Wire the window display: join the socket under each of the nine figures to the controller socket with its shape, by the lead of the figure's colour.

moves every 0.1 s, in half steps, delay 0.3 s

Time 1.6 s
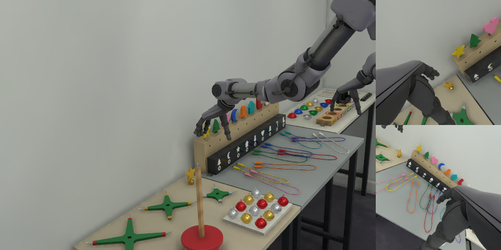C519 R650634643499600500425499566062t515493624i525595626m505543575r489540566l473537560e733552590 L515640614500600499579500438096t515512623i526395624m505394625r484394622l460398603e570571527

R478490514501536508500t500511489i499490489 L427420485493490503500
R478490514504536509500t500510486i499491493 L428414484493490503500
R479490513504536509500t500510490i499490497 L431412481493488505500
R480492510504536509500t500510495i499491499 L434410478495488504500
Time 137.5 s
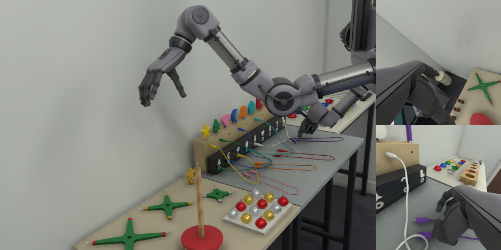C519 R629695731459589518543502590007t515531609i522562610m505544574r489540566l473537560e696600681 L476576525505599491590499543096t515512623i526395624m505394625r484394622l460398603e556579518

R482524503
R490518502
R495516498
R495516493503500501500
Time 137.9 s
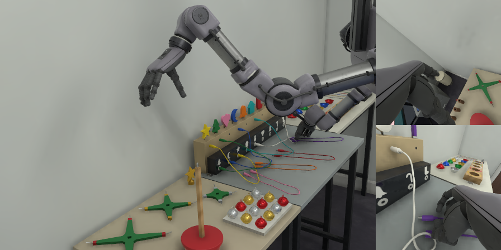C519 R624699732459589518543502590006t516532608i522562610m505544574r489540566l473537560e694606678 L476576525505599491590500543096t515512623i526395624m505394625r484394622l460398603e556579518

Rt498497501
Rt498496502
Rt497496502
Rt497495503
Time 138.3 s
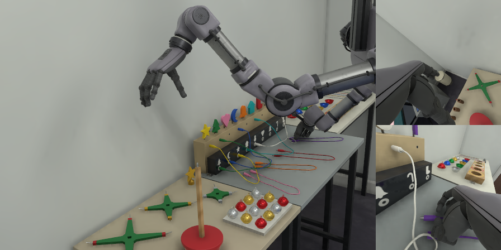C519 R624700733458589517542503591004t517534607i522562610m505544574r489540566l473537560e693608677 L476577525505599491590499543096t515512623i526395624m505394625r484394622l460398603e556579518

R498512494
R503502492t496495503
R508492492t496495503
R508492499
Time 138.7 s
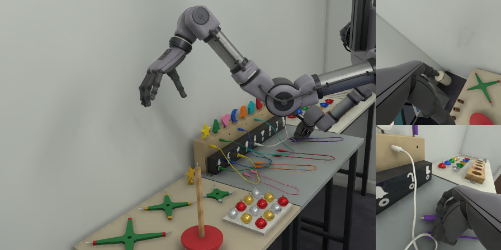C519 R624700733458589516542503591005t517533607i522562610m505544574r489540566l473537560e693607677 L476577525505599491590499543096t515512623i526395624m505394625r484394622l460398603e556579518

R505498507
R496508506502500499500t501501499
R492516501t502503498
R493516499t502503498
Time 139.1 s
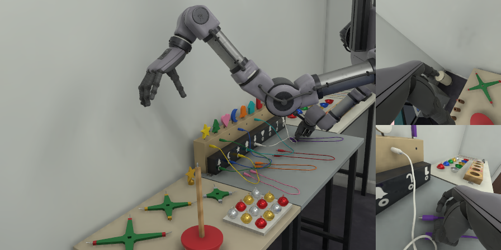C519 R625699732458589517542502591009t513528610i522562610m505544574r489540566l473537560e694606678 L476576525505599491590499543096t515512623i526395624m505394625r484394622l460398603e556579518

R494516496
R494516496
hold
hold
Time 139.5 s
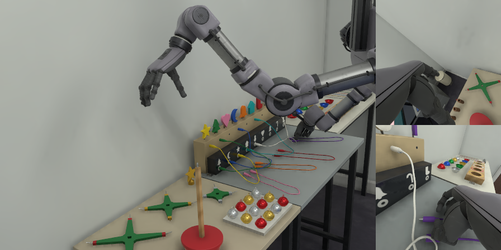C519 R624699734458589517542502591007t516531608i522562610m505544574r489540566l473537560e693607677 L476576525505599491590499543096t515512623i526395624m505394625r484394622l460398603e556579518

Rt498497502
hold
Rt498496502
Rt498497502
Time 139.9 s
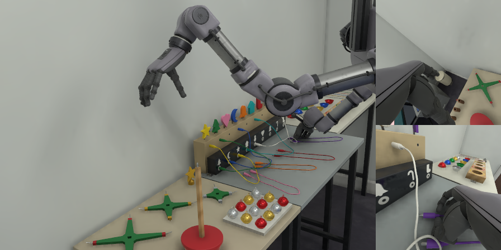C519 R623701733458589517542502591004t517534607i522562609m505544574r489540566l473537560e692609676 L476576525505599491590500543096t515512623i526395624m505394625r484394622l460398603e556579518

Rt498496502
hold
hold
R497504499t498497502i500499500
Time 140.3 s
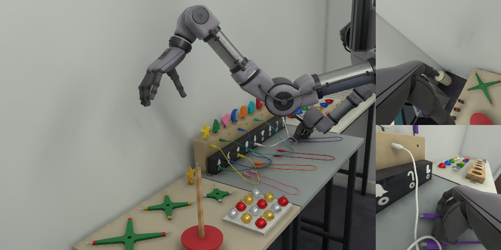C519 R623701733458589518542502591005t516533607i522562609m505544574r489540566l473537560e692609676 L476576525505599491590499543096t515512623i526395624m505394625r484394622l460398603e556579518

R494506500t499503501i499496500
R494508500t500504501i500495500
Rt500503501i499495500
Ri500495500
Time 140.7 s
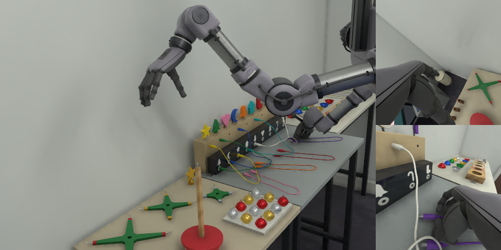C519 R623701733458589518542501591005t515533607i522561609m505544574r489540566l473537560e692610676 L476576525505599491590499543096t515512623i526395624m505394625r484394622l460398603e556579518

R501508502t500501502i500495500
Ri500495500
Rt500498501i500498499
Rt500502500i500496497m500500498r500500498l500501499
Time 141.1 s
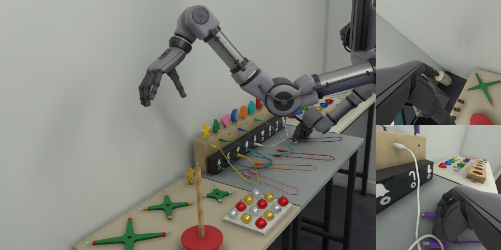C519 R622701733458589518542502591000t516536606i522555610m505544574r489540566l473537560e692610676 L476576525505599491590499543096t515512623i526395624m505394625r484394622l460398603e556579518

Rt500505499i499494496m500500497r500500497l500500497
Rt500506499i499493496m500500497
Rm500500497r500500497l500500497
Rm500500497r500500497l500500498
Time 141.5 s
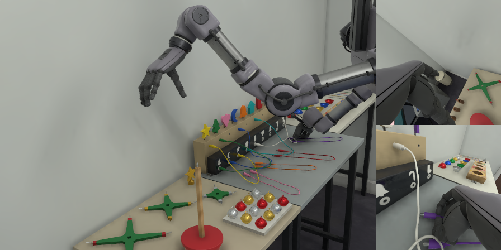C519 R623701733458589518542502591000t516535606i521553609m505544573r489540565l473538559e692610676 L476576525505599491590499543096t515512623i526395624m505394625r484394622l460398603e556579518

Rt501507499i500493496m500500497l500500498
R503502501t501510497i499490494m500500497r500500497l500500498
R503496501500502500500m500500497l500501498
R501486502498510496500m500500497r500501497l500501498
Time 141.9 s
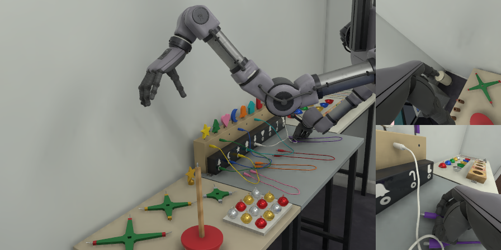C519 R622701733458589518542502591000t516536606i521552609m505544569r489540561l473538556e692610676 L476576525505599491590499543096t515512623i526395624m505394625r484394622l460398603e556579518

R499474503496518495500m500500497l500501498
R494462502493526494500t502507498i499493496m500500497r500501498l500501498
R495460509492530492500t502506499m500501498r500501498
R492460518491532493500t502507498r500501499l500501499
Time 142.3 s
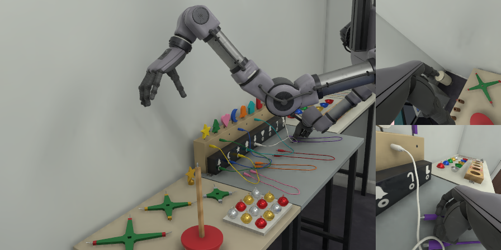C519 R623700734460590519546502589000t514537607i521551609m505544566r488541558l473538553e691610677 L476576525505599491590499543096t515512623i526395624m505394625r484394622l460398603e556579518

R489466531491532493500t502509496i499491494m500501499r500502499l500501499
R487478542492534490500t503510495i499490493
R485496547492534490500t503511495i499489493
R485512541490534491500i499490494
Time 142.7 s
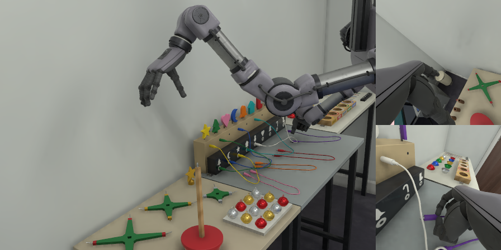C519 R622692736468592521564504577000t514537608i521551609m505545563r488542556l472540551e688605684 L476576525505599491590500543096t515512623i526395624m505394625r484394622l460398603e556579518

R484520530490532491500i499489493
R485522521492530492500
R486522512494528492500t503509496i499491495
R490518508495524493500m500500501
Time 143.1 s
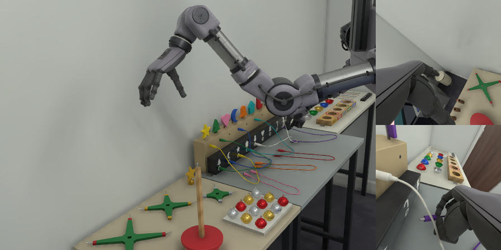C519 R619692745479596521580505559000t513538608i521550609m505545562r488543556l472540551e677608687 L476576525505599491590500543096t515512623i526395624m505394625r484394622l460398603e556579518

R493512505496518495500t503505498i500494497
R497506503497510497500t503504498i500495497r500499501l500500501
R498502501499506498500m500499501r500499502
R500502500m500499502l500499502
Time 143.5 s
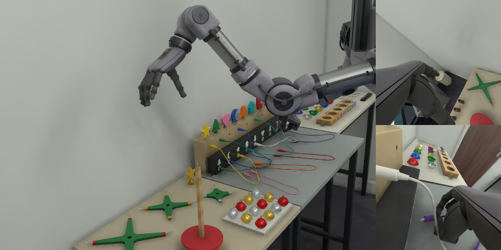C519 R617696747488597519590503543000t513538608i521550610m505545563r488543556l472540551e663617683 L476576525505599491590500543096t515512623i526395624m505394625r484394622l460398603e556579518

hold
hold
R497500508501504502500
R492500512501508502500
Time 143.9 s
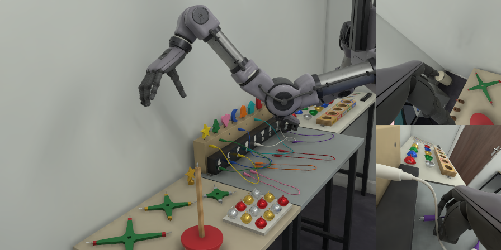C519 R617697748489598519592502539000t514537608i521550610m505544565r488542557l472539552e659619682 L476576525505599491590500543096t515512623i526395624m505394625r484394622l460398603e556579518

R488500514501508502500
R489500509
R490498508
R490496508
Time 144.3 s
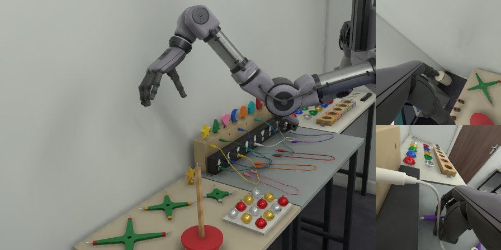C519 R616697749489597520593503536000t514537608i521550610m505544565r488542557l473539553e657619682 L476576525505599491590499543096t515512623i526395624m505394625r484394622l460398603e556579518

R483494511
R474494515t502506498m500500501r500499501
R468492518
R466490518t504506498i500493496
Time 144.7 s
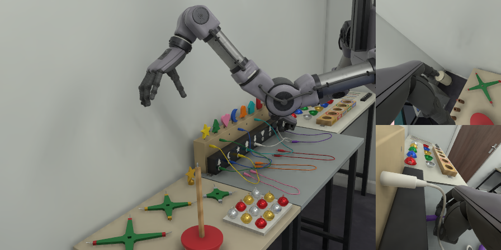C519 R614696751489597520594503535000t514537608i521550610m505544565r488542557l473539553e654620682 L476576525505599491590499543096t515512623i526395624m505394625r484394622l460398603e556579518

R472492516t504506498i499491495
R470490517t505506497i499490494m500500499
Rt505506497i499489494
R476492514t506507497i499488493
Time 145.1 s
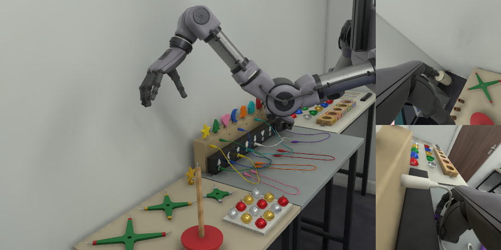C519 R612696752490598519594502535000t512539608i521553611m505544566r488541558l473539553e648620681 L476577525505599491590499543096t515512623i526395624m505394625r484394622l460398603e556579518

R492496506t506507496r500501499
R507500497t506508496i499487492
R507500497
R504500498t505510495i499487491m500501499r500500499l500501499
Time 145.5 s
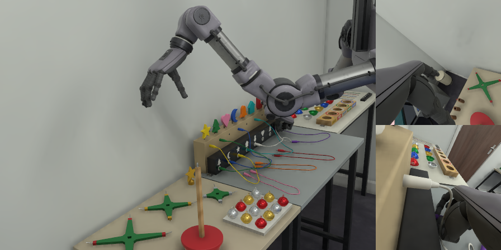C519 R612696752490598520594502535000t511540608i521553611m505544565r488541558l473539553e647620681 L477577524505599491590499543096t515512623i526395624m505394625r484394622l460398603e556579518

Rt504509495i499488492m500501498
Rt504506497i500491494r500501499l500501498
R502500499t503504498i499493496r500501499
R506500498t503502499i500497497m500499502r500500501l500499501
R508500494t503497500i501504499m500500506r500499505l500499504
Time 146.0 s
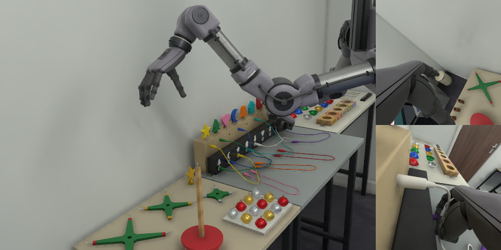C519 R612696752489597520593503535000t513538608i521552611m505545563r488542557l472540552e651620682 L476576525505599491590499543096t515512623i526395624m505394625r484394622l460398603e556579518

R516498487t502494500i501510499m500498508r500497509l501497506
R525494481i501510500m500499508l501498506
R532480478503492501500r500499505l500499505
R535462475506484504500m500500503r500500502
R530438474507478506500
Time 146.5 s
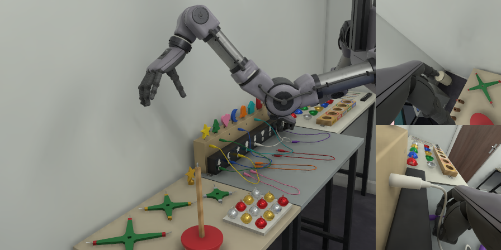C519 R614696751489597520593503535000t515535608i522555609m505544569r488541561l473539555e654619682 L476576525505599491590500543096t515512623i526395624m505394625r484394622l460398603e556579518

R520420476507474506500
R511428469506474500500
R509452459507478491500
R510470452507484486500
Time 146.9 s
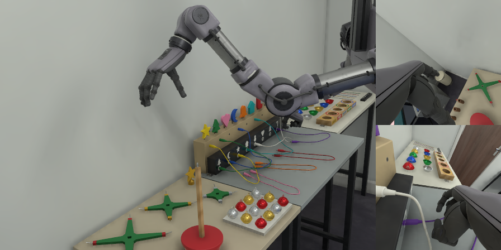C519 R621689746485596523590503544006t515531608i522562609m505543574r489540566l473538559e671609688 L476576525505599491590499543096t515512623i526395624m505394625r484394622l460398603e556579518

R513472453509484485500
R520490444510478494500
R530514422509470505500
R531534429504472514500
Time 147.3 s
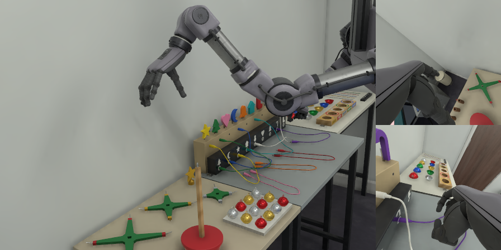C519 R623677738486596526582497558006t515531608i522562609m505543574r489540566l473538560e678590698 L476576525505599491590499543096t515512623i526395624m505394625r484394622l460398603e556579518

R520540459498478516500
R508540484496484517500
R506542489494484518500
R508548488497480514500
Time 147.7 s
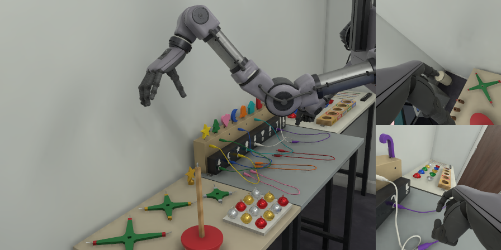C519 R628678725480594528570494571006t515531608i522562609m505543574r489540566l473538560e689593691 L476576525505599491590499543096t515512623i526395624m505394625r484394622l460398603e556579518

R507552491504476509500
R505546491507476506500
R503536492506480504500
R502522499503486503500
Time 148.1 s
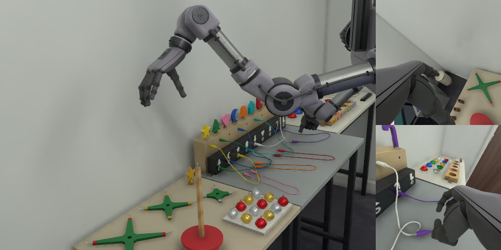C519 R629687722466591522561503579006t515531608i522562609m505543574r489540566l473538560e696597683 L476576525505599491590499543096t515512623i526395624m505394625r484394622l460398603e556579518

R502512499
R502504499501498502500
hold
hold
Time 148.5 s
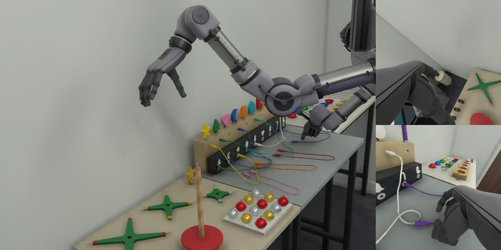C519 R630695720460590521549502587006t515531608i522562609m505543574r489540566l473538560e700604674 L476576525505599491590499543096t515512623i526395624m505394625r484394622l460398603e556579518

hold
R491506499
R482512499
R476520499500498500500
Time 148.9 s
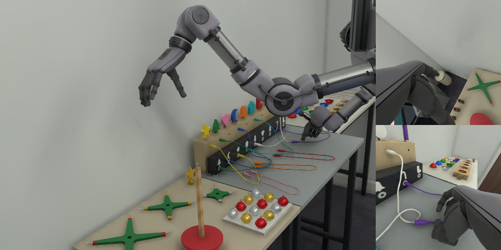C519 R630695720459589520548502588006t515531608i522562609m505543574r489540566l473538560e701604673 L476576525505599491590499543096t515512623i526395624m505394625r484394622l460398603e556579518

R477522501
R483520501
R489516500
R494512500
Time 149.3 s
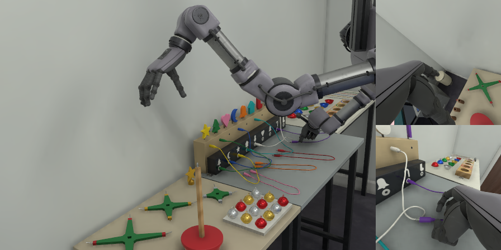C519 R626698720459589520547502588006t515531608i522562609m505543574r489540566l473538560e699608671 L476576525505599491590500543096t515512623i526395624m505394625r484394622l460398603e556579518

hold
R498504501
Rt500499501
hold
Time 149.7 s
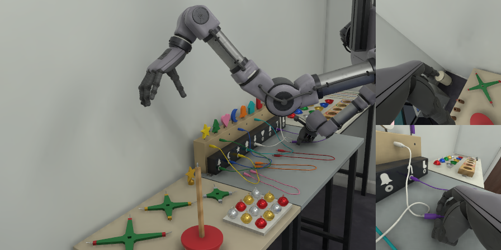C519 R624701720459589520547502588006t515532608i522562609m505543574r489540566l473538560e696613668 L476576525505599491590499543096t515512623i526395624m505394625r484394622l460398603e556579518

hold
R500504500t500503501i500497500
R500506500t500504501i499495500
hold
R501508502i500495500
Ri500495500
Rt499497501i500499500
